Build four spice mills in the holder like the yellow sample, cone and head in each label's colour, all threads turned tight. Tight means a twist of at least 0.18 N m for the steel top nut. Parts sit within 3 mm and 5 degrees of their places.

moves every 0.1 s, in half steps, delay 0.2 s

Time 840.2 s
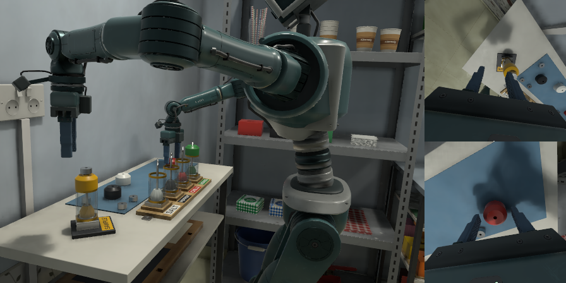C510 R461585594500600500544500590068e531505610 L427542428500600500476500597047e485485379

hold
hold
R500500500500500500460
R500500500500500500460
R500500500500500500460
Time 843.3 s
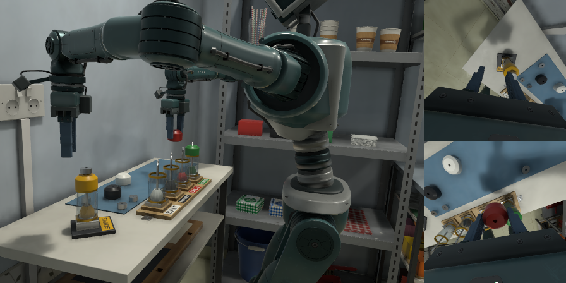C510 R470548538500600500544500590050e516489598 L427542428500600500476500597047e485485379

R504502475
hold
R500500500
hold
hold
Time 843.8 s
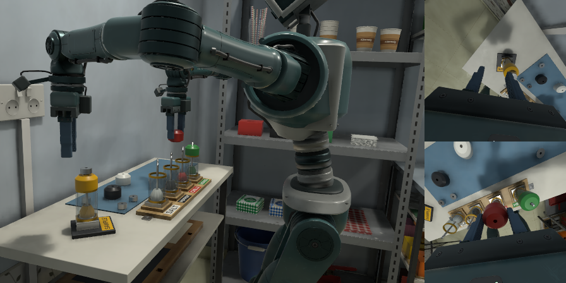C510 R472547526500600500544500590050e510487591 L427542428500600500476500597047e485485379

R508500496
R519502492
R521504489
R521508489
R517510491
R512510494
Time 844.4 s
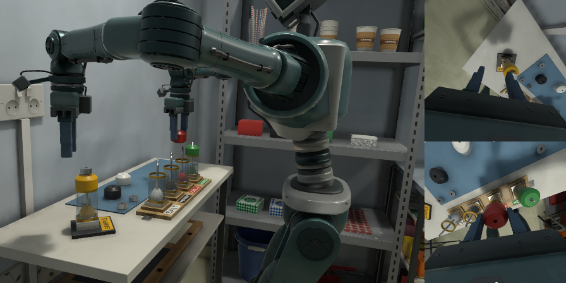C510 R475547524500600500544500590050e510487591 L427542428500600500476500597047e485485379

R507510498
R503510500
R500512500
R500516500
R500526500
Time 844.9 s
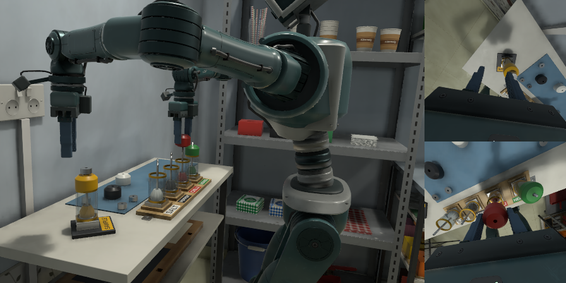C510 R478550523500600500544500590050e510489591 L427542428500600500476500597047e485485379

R500532500
R500534500
R501532498
R500526500
R500518500
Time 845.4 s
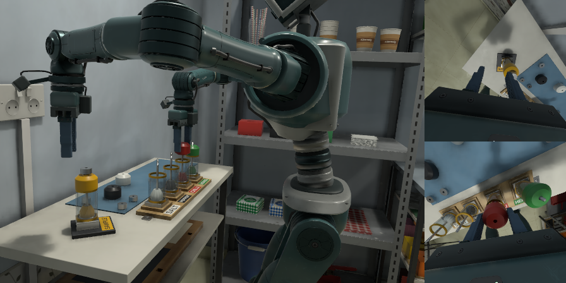C510 R478558523500600500544500590050e510492591 L427542428500600500476500597047e485485379

R500514500
R500510500
R500506500
hold
hold
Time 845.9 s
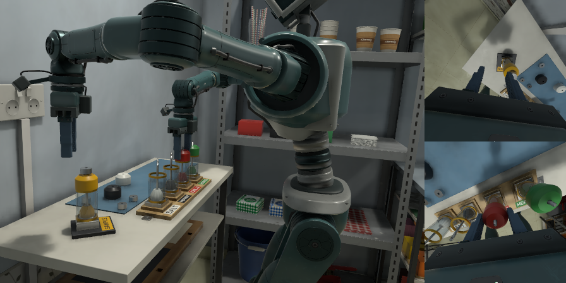C510 R478563523500600500544500590050e509495591 L427542428500600500476500597047e485485379

R500502500500500500515
hold
hold
hold
hold
hold
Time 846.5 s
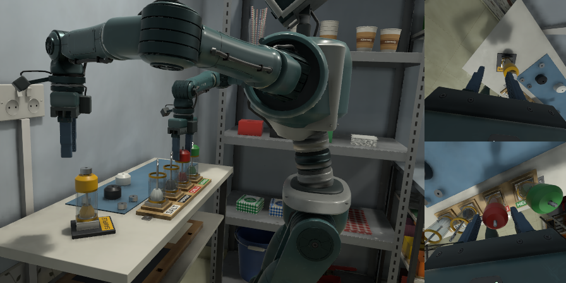C510 R478563523500600500544500590065e509495591 L427542428500600500476500597047e485485379

R494480501
R486462502
R459462506
R434474509
R416494513
R410516513500500500503
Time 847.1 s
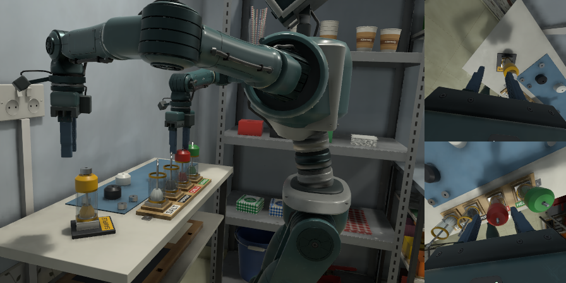C510 R474557523500600500544500590065e509493590 L427542428500600500476500597047e485485379

R408530514
R410538513
R413546513
R414552512
R419554512
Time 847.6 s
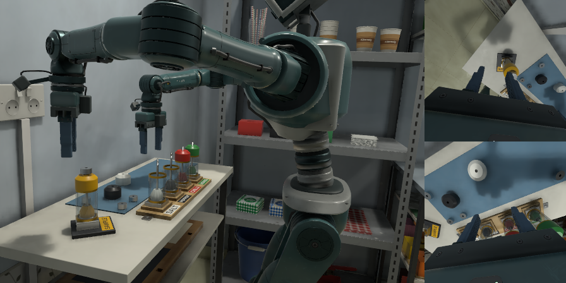C510 R450561527501600500544500590068e503497580 L427542428500600500476500597047e485485379

R426554510
R445546508
R468534505
R485520503
hold
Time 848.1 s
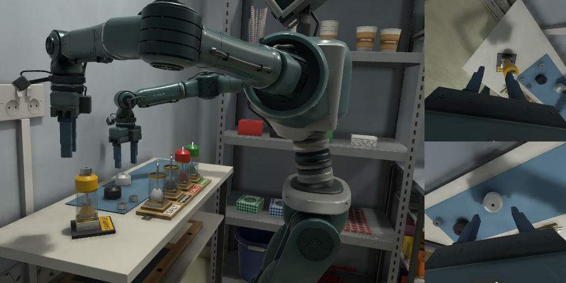C510 R430574530501600500544500590068e497506562 L427542428500600500476500597047e485485379

hold
hold
R501508498
R501518498
R501528498
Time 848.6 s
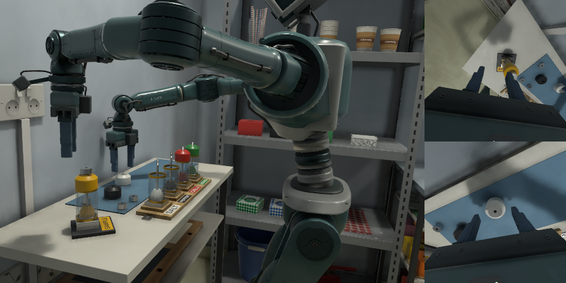C510 R428576530500600500544500590068e496507559 L427542428500600500476500597047e485485379

R500534500
R500534500
R501528498
R500520500
R499512502
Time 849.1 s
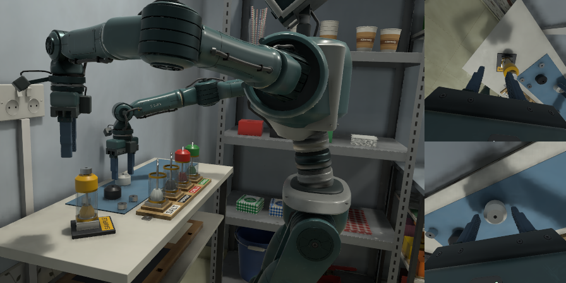C510 R428584530500600500544500590068e496512556 L427542428500600500476500597047e485485379

R500506500
hold
R500500500500500500460
R500500500500500500460
R500500500500500500460
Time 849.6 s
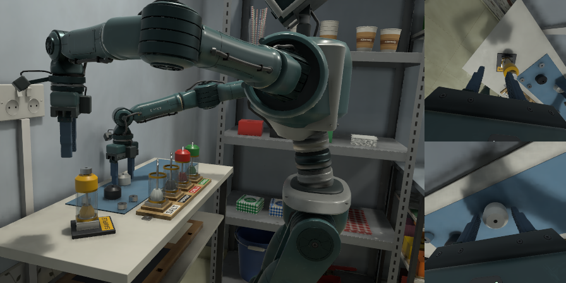C510 R428587530500600500544500590068e497513555 L427542428500600500476500597047e485485379

R500500500500500500460
R500500500500500500490
R500500500500500500490
R500500500500500500490
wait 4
R510480487
R519458472
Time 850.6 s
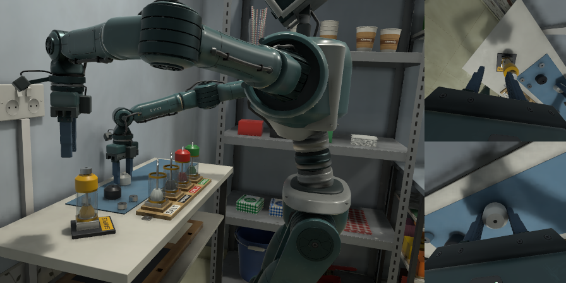C510 R428587530500600500544500590051e497513555 L427542428500600500476500597047e485485379

R529442454
R538434436
R545432426
R547434427
R548436423e493458487
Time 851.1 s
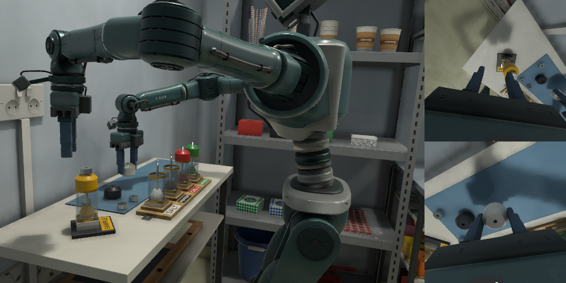C510 R435573518499600500544500590051e496506561 L427542428500600500476500597047e485485379

R548438423
R549438422
R548440420
R548446420
R547450425
